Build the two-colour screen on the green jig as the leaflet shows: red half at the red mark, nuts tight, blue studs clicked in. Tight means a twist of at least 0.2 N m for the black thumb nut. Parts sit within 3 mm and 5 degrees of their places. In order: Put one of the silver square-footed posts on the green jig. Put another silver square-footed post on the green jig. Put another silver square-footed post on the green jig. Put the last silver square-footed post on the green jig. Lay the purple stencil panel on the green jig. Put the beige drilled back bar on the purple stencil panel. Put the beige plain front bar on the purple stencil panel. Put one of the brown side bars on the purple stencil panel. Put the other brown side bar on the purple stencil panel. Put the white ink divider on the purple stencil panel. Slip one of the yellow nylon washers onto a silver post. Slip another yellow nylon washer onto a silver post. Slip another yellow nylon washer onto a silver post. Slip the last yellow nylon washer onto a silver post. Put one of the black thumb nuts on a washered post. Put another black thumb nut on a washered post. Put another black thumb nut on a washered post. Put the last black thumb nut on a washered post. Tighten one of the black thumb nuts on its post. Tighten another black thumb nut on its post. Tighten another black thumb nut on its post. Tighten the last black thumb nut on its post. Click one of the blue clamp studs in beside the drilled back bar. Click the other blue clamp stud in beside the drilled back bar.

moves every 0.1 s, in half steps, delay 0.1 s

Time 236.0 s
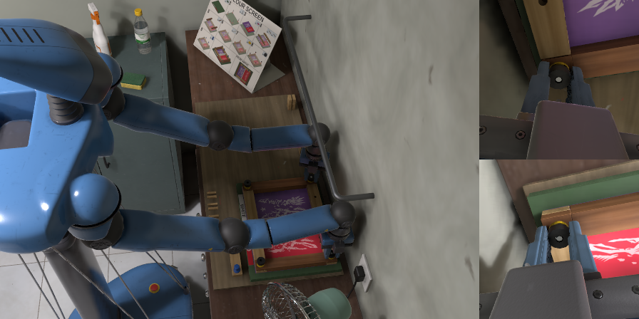C551 R576874453499600500400499497023e498815434 L566874529500600500405500532023e485814525

hold
R500500500500500500500
hold
R499498502500492500500 L499498502500494500500
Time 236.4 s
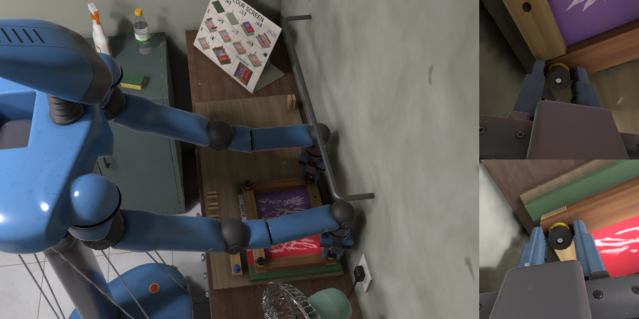C551 R576874452500600500400500508033e498815434 L565874528500600500409500541033e486814525

R497500500500456500500 L499498502501458498500
R497500500500418500500 L500498500501418498500
R498498499500402500500 L498500499500402500500
R500498500500400500500 L498500499500400500500
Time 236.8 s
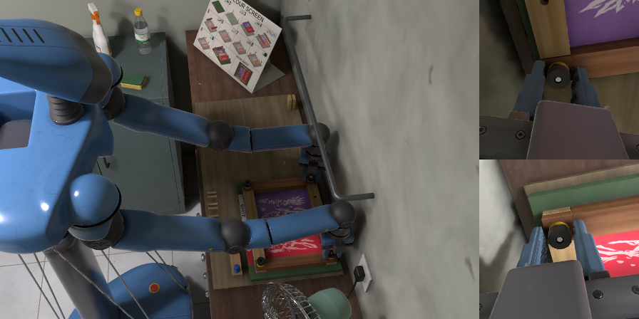C551 R576874453500600500403500476033e498815434 L565874529500600500401500511033e485814525

R500500500500400500500 L498500499500400500500
R500500500500400500500 L500500500500400500500
R500498500500400500500 L500500500500398500500
R500498500500400500500 L499498502500398500500
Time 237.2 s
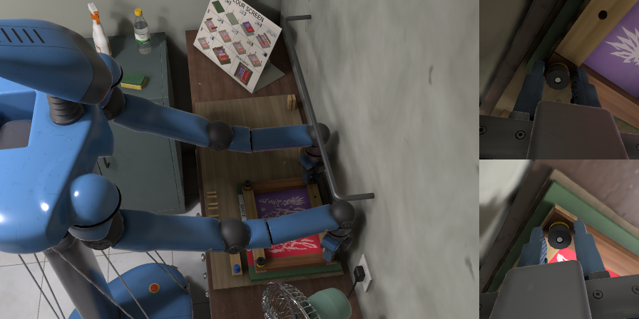C551 R576874453500600500447500415033e498815434 L565874528500600500421500439033e485814525

R498498499500398500500 L497498500502400501500
R498500499500398500500 L498498499502400501500
R500500500500400500500 L501498498500400500500
R500500500500400500500 L500500500501400498500
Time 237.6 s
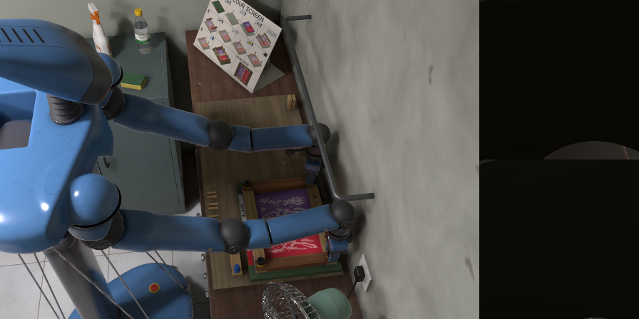C551 R576874453500600500521500402033e498816434 L565874529500600500486500401033e486814525

R500498500500400500500 L499500502501398498500
R497498500500406500466 L500500500500406500467
R497498500500442500500 L500498500500442500500
R500500500500480500500 L498498499500480500500
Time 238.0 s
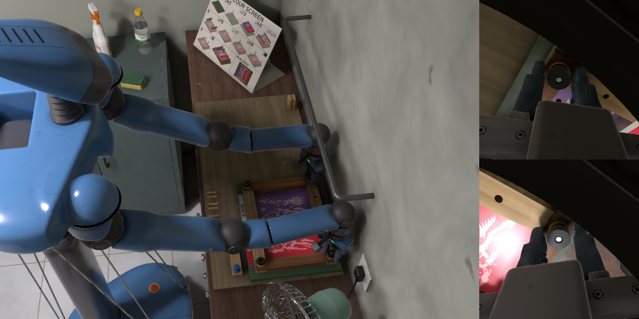C551 R576874453500600500582500442033e498816434 L565874529500600500557500418033e486814525

hold
hold
hold
hold
hold
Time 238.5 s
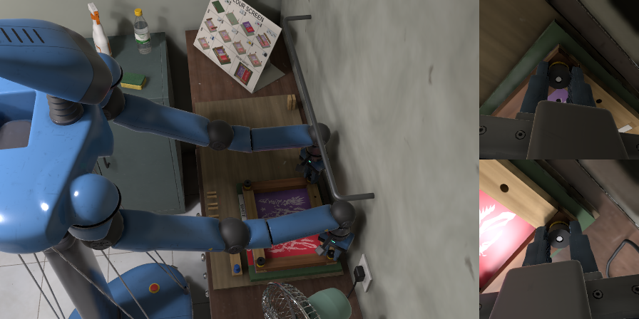C551 R576874453499600500587501450025e498815434 L565874528500600500564500423025e486814525

R500500500498544499500 L500500500500544500500
R500500500498588499500 L500500500500588500500
R500500500500602500500 L500500500500602500500
R500500500500604500500 L500500500499604502500
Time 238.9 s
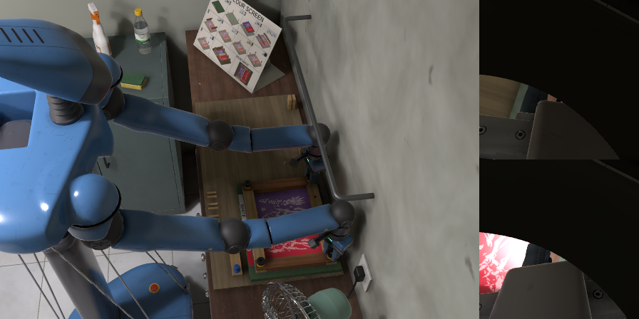C551 R576874453500600500558500419025e498815434 L565874529500600501527501404025e486814525

R500500500498604499500 L500500500497604500500
R500500500498604499500 L500500500497604500500
R500500500500604500500 L500500500500604500500
R500500500500604500500 L498500499500604500500
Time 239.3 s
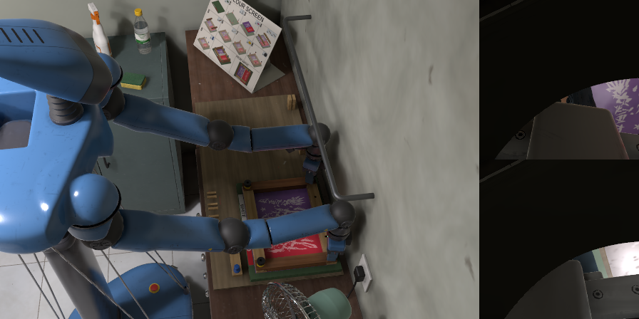C551 R576874453500600500483500401025e498815434 L565874529500600500451500413025e486814525

R501500498500606500500 L498500499499606502500
R500500500500606500500 L498500499499606502500
R500500500500604500500 L498500499498606499500
R499500502500598500500 L498500499500598500500
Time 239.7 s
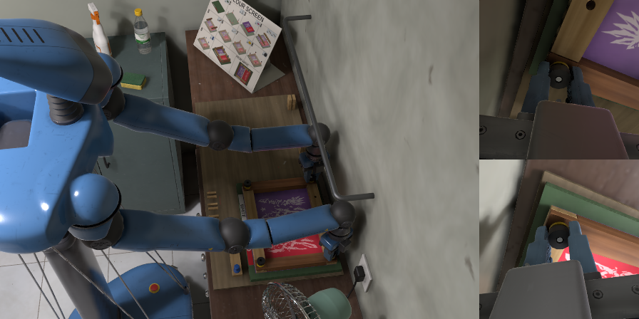C551 R576874452500600500418500443023e498815434 L565874529500600500403500474023e486814525

R499500502500562500500 L498500499499562502500
L498500499499524502500
R500500500
L498500499500504500500
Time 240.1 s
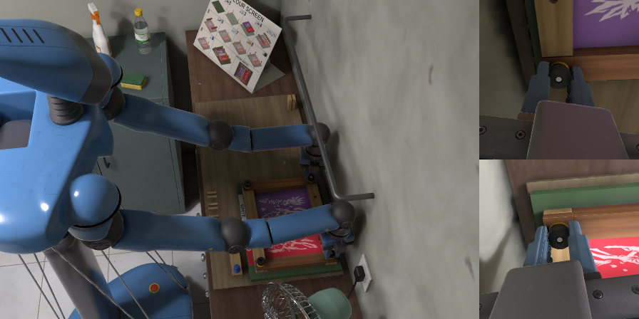C551 R576874452499600500403499475023e499815434 L566874529500600500400500510023e486814525

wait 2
R500500500501538498500 L498500499500538500500
R500500500501566498500 L498500499500566500500
R500500500500550500500 L498500499500550500500
hold
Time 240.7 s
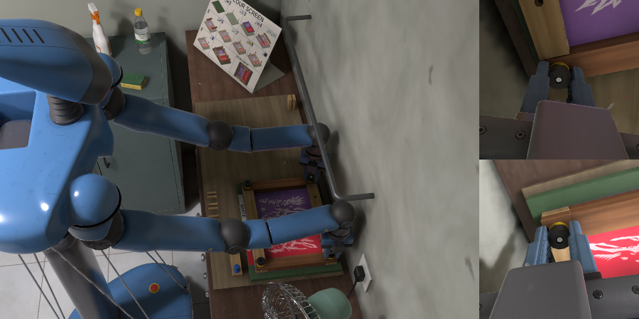C551 R576874453500600500400500499024e498816434 L566874529501600500406500534025e485814525

hold
hold
R500500500500502500510
R500500500500502500508
hold
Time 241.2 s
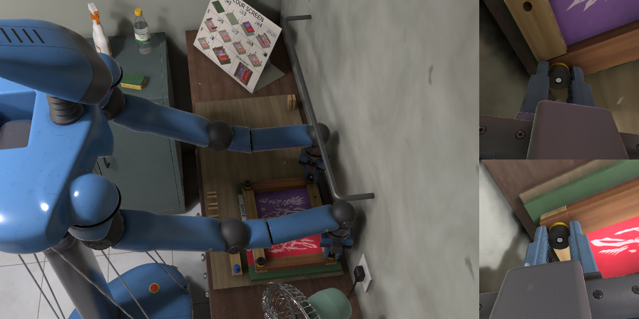C551 R576874452499600500400499507024e498815434 L566874529501600500409501541025e485814525

hold
R499498502500482500500
R499498502500446500500
R500498500500420500500
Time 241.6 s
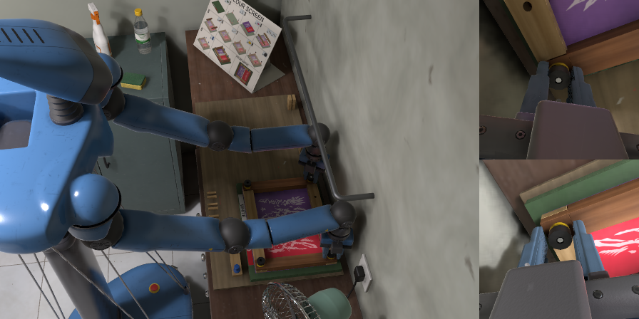C551 R576874453499600500400499502032e499815434 L566874529501600500409500541025e485814525

R500500500500414500500
R500500500500434500467
R498500499500468500500
hold
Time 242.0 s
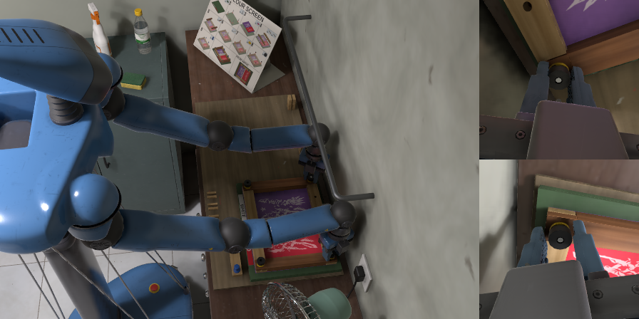C551 R576874453499600500415499448032e499815434 L566874529501600500409501541025e485814525

hold
hold
R499498502
R499498502500522500500
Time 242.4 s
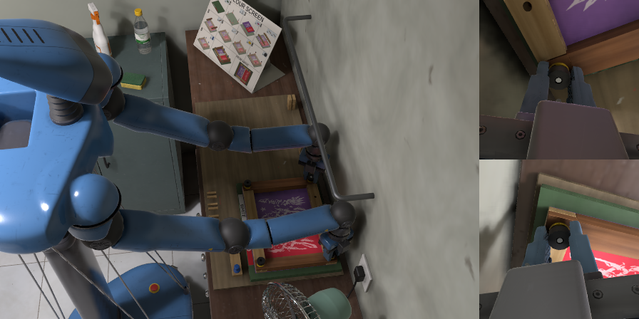C551 R576874452500600500417499445025e498815434 L566874529501600500409500541025e485814525

R499498502500558500500
R500498500500564500500
R500498500500534500500
hold
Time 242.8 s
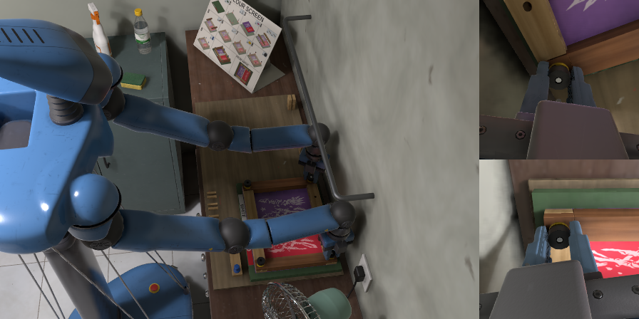C551 R576874453499600500404499473024e499815434 L566874529501600500409500541025e485814525

hold
R500498500500534500500
R500498500500564500500
R500498500501548498500
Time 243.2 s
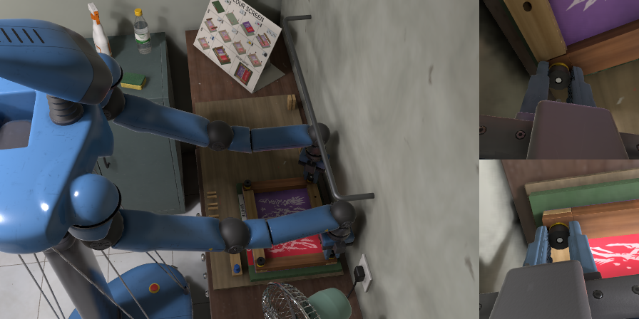C551 R576874452499600500401499486024e499815434 L566874529501600500409500541025e485814525

hold
R500500500500506500500
hold
hold
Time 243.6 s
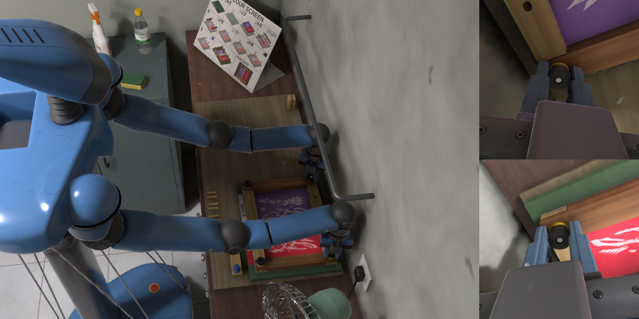C551 R576874452500600500400499507024e498815434 L566874529501600500409500541025e485814525

hold
R500500500500502500514 L497500500500502500513
hold
hold
L498500499499500502500
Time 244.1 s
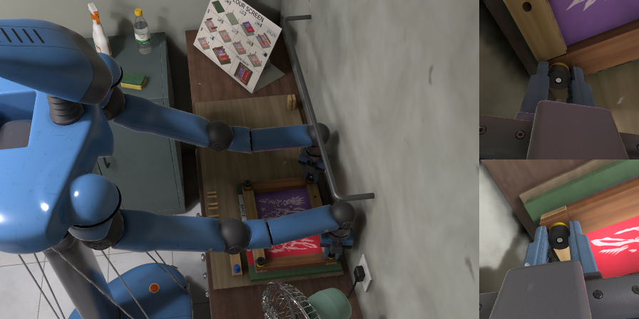C551 R576874452499600500400499508025e498815434 L565874529501600500409501541026e485815525

R500494500498500499500 L500496497500498500500
R496476499500492497500 L496484488500488497500
R488460496501482496500 L491474471499476494500
R477470488501462491500 L480478449499456492500
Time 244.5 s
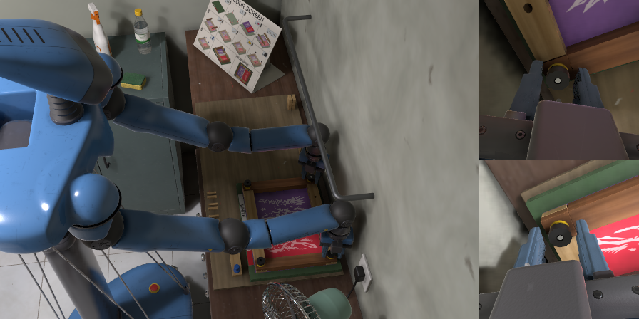C551 R576872453501600500400501506038e498817434 L565873528501600500407501538038e484816525

R462490481500442486500 L467490430496438488500
R449500476498432482500 L454496423495432487500
R440502474496430482500 L444498423492430487500
R430502475493432483500 L434498431488430489500
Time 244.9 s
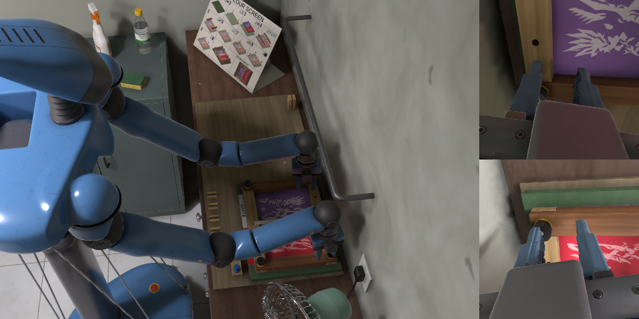C551 R569868449511599502406511468038e487833431 L558870514510600499401510497038e475831518

R421502473491432481500 L425498437485430490500
R410502471490432480500 L417498441484432488500
R404502469487434481500 L412498447483436490500
R400502471484438481500 L426498459483448493500
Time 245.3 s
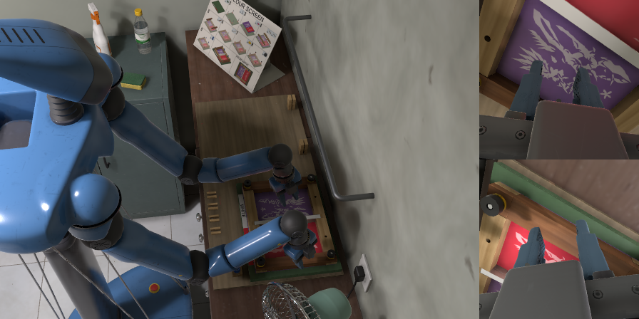C551 R552868443524597505437519425038e469850426 L542869500520598497417515446038e459846513

R404502473484444484500 L444498472486462495500
R420502478488454486500 L470500486494480498500
R443502484490468490500
R471502492493482495500 L501500498499500502500
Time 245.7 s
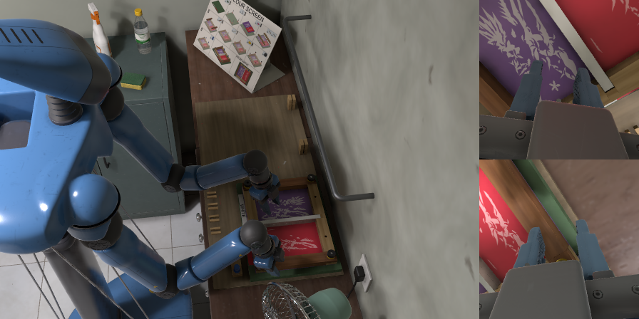C551 R531868438534594507476516404038e448860421 L530869494526596495437513423038e448853512

R491502499
L502500501
R500500500
R500498500
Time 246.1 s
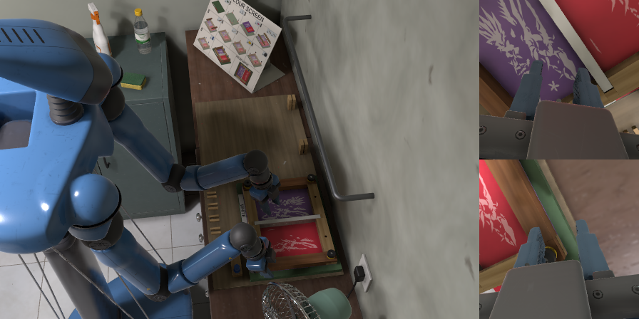C551 R527869437536593507484514402038e444862420 L530869493525597494437512423038e448853512

R500492500e502492501 L498492499e500492500
R500480500e500480500 L498478499e500480500
R500466500e500466500 L500466500e500466500
R498454499e502458501 L500456500e501458498
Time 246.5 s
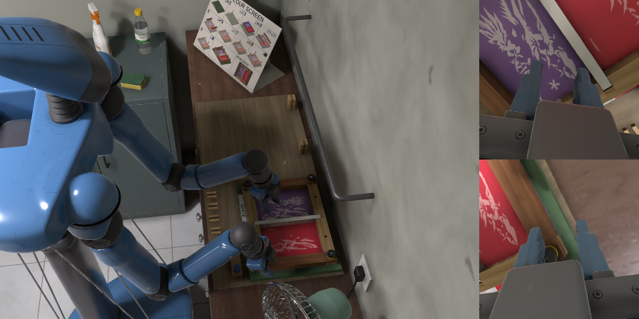C551 R528866437536593507483514402038e444860420 L530866493525597494437512423038e448851512

R498444499e506456502 L500446500e506454499
R500450500e504458501 L500450500e503458500
R500460500e500460500 L500458500e500460500
R500464500e497460500 L499462502e497462500
